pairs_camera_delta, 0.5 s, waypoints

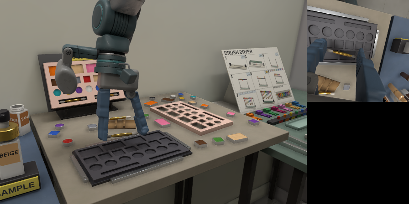R -104 72 549, -8 99 7, -91 -5 -40, 77. Base. Camera 291, 2 -95 -31

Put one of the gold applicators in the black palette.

position x=+17 y=+42 z=-84 rotation rx=+0.0 ry=-10.2 rz=-3.2 grip=-4 | base forward=+0 left=+0 turn_left=+0.0
